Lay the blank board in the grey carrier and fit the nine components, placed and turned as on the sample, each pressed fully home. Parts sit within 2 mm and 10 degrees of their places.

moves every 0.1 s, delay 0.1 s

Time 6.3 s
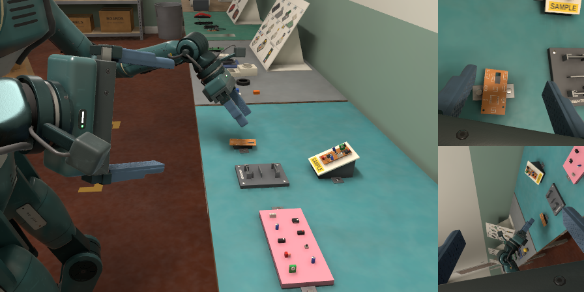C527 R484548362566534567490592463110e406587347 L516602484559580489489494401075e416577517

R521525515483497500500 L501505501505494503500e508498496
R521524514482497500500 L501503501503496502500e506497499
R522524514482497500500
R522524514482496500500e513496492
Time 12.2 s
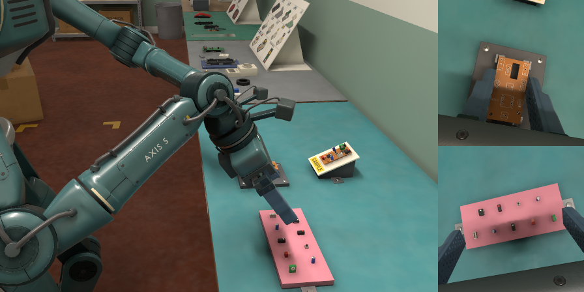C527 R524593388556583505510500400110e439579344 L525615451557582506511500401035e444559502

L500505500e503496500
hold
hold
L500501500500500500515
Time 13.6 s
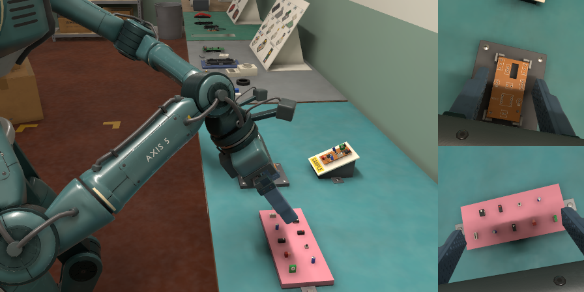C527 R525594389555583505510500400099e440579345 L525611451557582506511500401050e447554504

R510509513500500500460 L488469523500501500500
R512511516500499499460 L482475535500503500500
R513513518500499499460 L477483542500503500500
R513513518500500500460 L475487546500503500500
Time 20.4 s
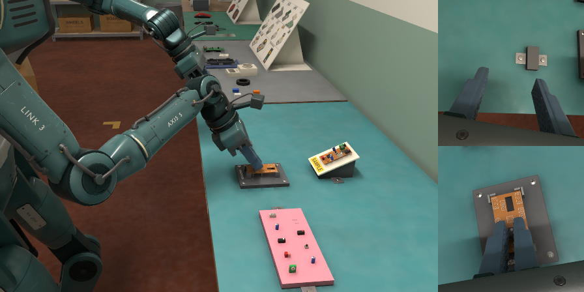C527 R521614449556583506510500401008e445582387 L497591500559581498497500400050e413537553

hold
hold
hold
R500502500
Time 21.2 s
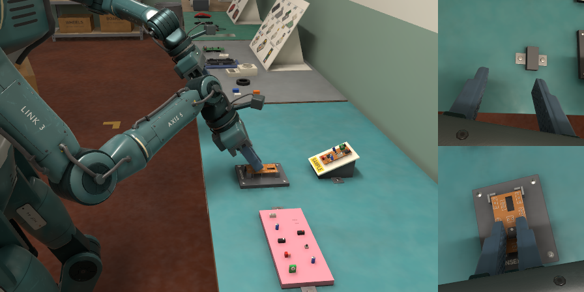C527 R521614449556583506510500401013e445582387 L497590500559581498497500400050e413537553

R500499500
R500493500
R500485498500500500507
R501482490
R502483479
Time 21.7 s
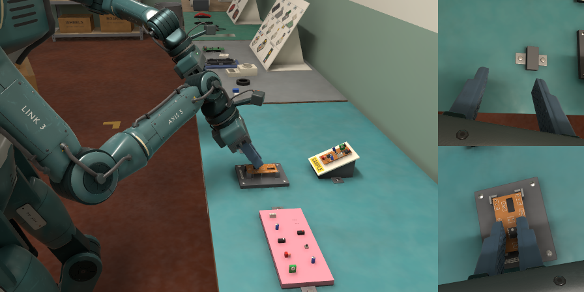C527 R520611448556583506510500401019e445582387 L497591500559581498497500400050e413537553

R504490465e497505476
R506497454e493506468
R506501450e492505464
R506502449e493502463
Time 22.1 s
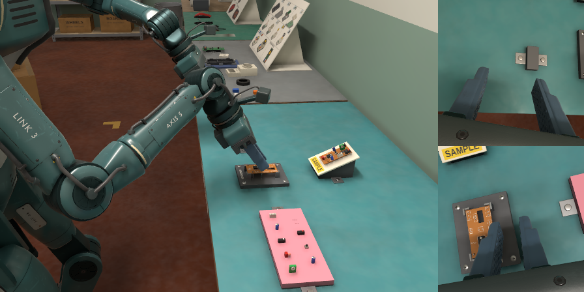C527 R523606431556583506510500401020e444584373 L497590500559581498497500400050e413537553

R506502449e492500463
R506501450e492498463
R505501450e491497464
R506502450e491495466
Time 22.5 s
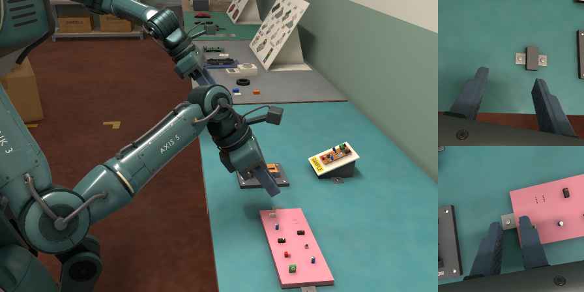C527 R525607409556583506510500401020e440583357 L497591500559581498497500400050e413537553

R505503455e491494470
R504503462500499501500e492494475
R504505468e493495480
R504507472
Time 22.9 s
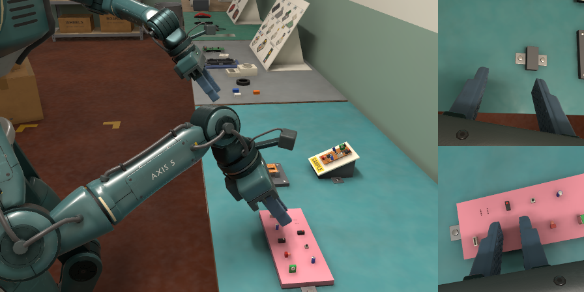C527 R527608390555583506511500401020e437581345 L497590500559581498497500400050e413537554

R503508478
R502506483
R501504490
hold
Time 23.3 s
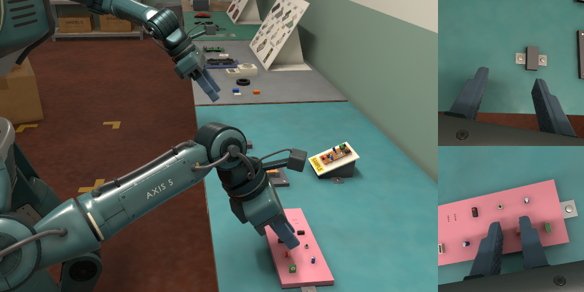C527 R529611381555583506511500401020e435579340 L497591500559581498497500400050e413537553

hold
hold
R499506501
R500512501
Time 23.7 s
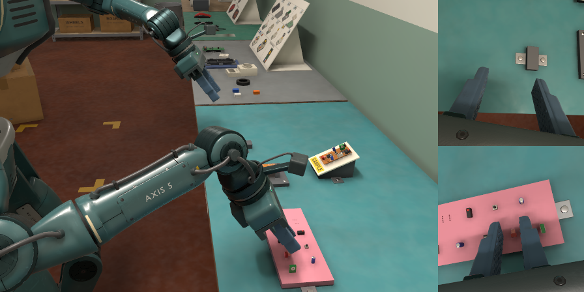C527 R529612381555583506511500401020e435580341 L497590500559581498497500400050e413537553

R500512500
R500509500
R499506501
R500503501
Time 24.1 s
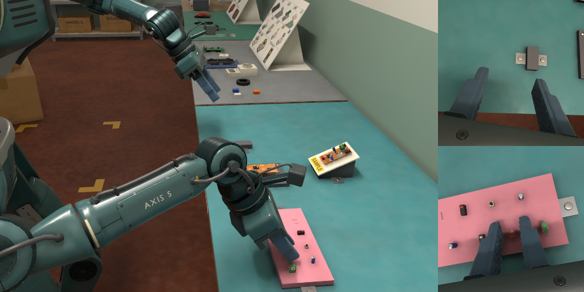C527 R529616381555583506511500401020e434580341 L497590500559581498497500400050e413537553

R500501500
hold
R500500500500500500480
hold
hold
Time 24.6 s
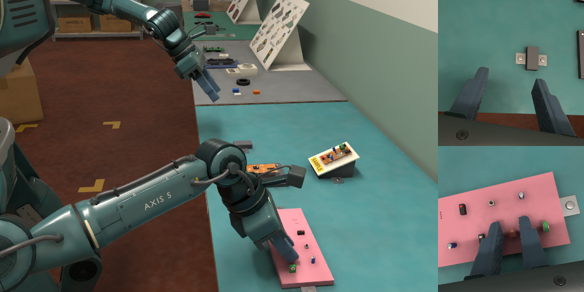C527 R529617381555583506511500401011e434580341 L497591500559581498497500400050e413537553

hold
hold
hold
R500493500
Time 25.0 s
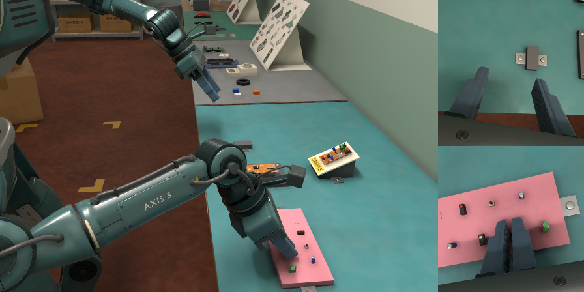C527 R529617381555583506511500401006e434580341 L497591500559581498497500400050e413537553

R499484501e502500501
R498478509
R497478519
R495485533
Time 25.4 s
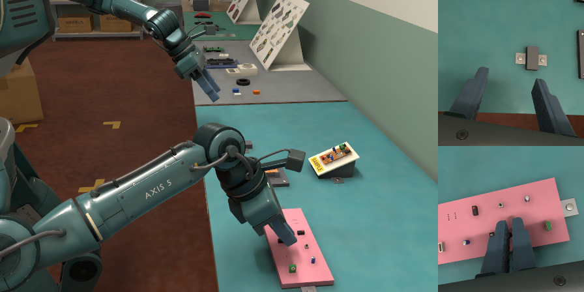C527 R528608385555583506511500401006e436580343 L497591500559581498497500400050e413537553

R493495544e509508528
R492500549e507509534
R492500550500501500500e507508535
R492500551e508506535
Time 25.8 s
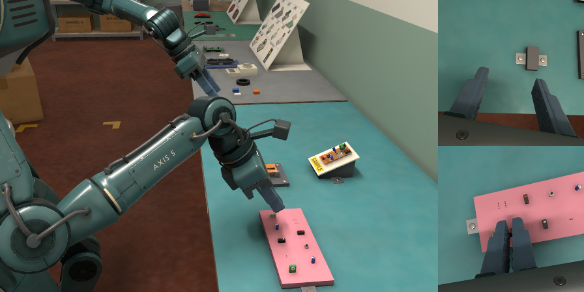C527 R524607406555583506510500401006e439584356 L497590500559581498497500400050e413537553

R492500551e507504535
R492500550e506502535
R492500550e505500536
R492501550e505499536
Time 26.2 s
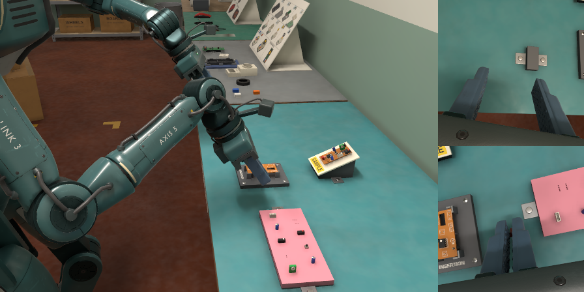C527 R521607428555583506510500401006e442585372 L497590500559581498497500400050e413537553

R492501548e505497535
R493502541e503497530
R495505532e501497523
R497510519
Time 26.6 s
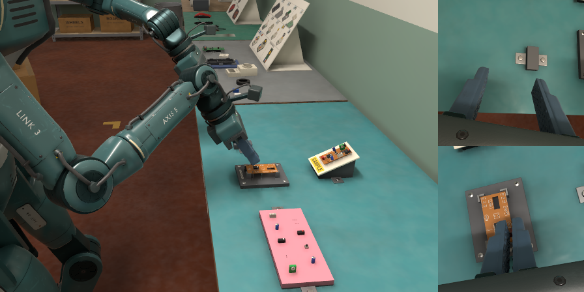C527 R517608447555583506510500401006e444583386 L497591500559581498497500400050e413537553

R499513507
R499510501
hold
hold
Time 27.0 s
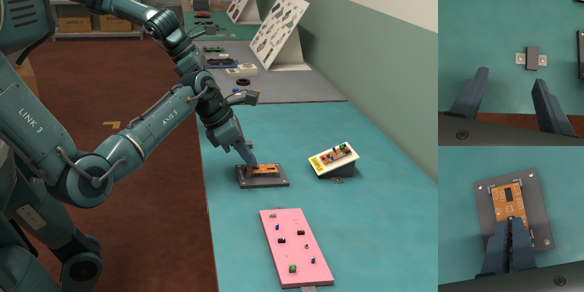C527 R517612448555583506510500401006e443583387 L497590500559581498497500400050e413537553

hold
R500501500
R500503499
R500504499
R500504500
hold
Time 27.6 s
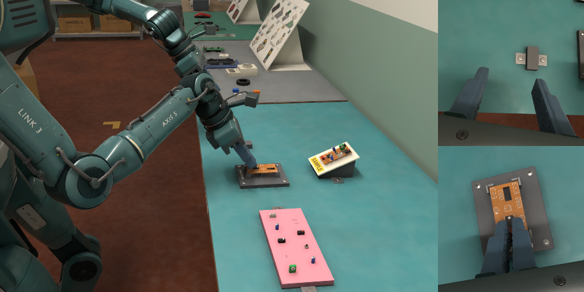C527 R517612448555583506510500401006e443584386 L497590500559581498497500400050e413537554

hold
R500502500
R500501501
hold
R500501502
R500501501
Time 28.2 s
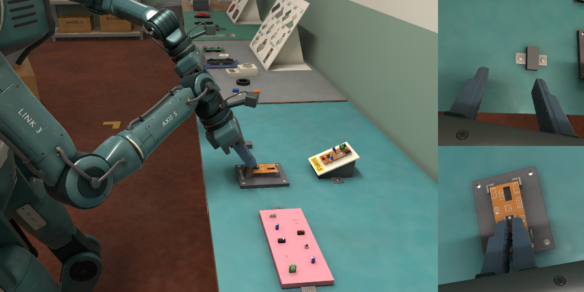C527 R517613448555583506510500401006e443584386 L497591500559581498497500400050e413537554

R500501500
hold
hold
R500504500
R500506500
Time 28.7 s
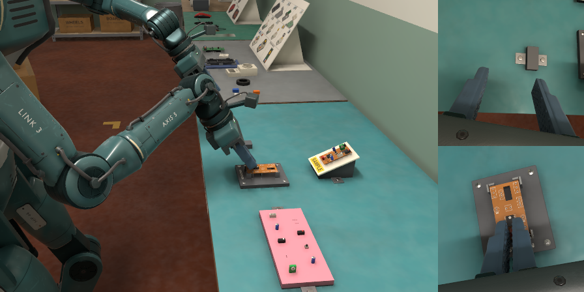C527 R517613449556583506510500401006e443584386 L497590500559581498497500400050e413537553

R500509500
R500512500
hold
hold
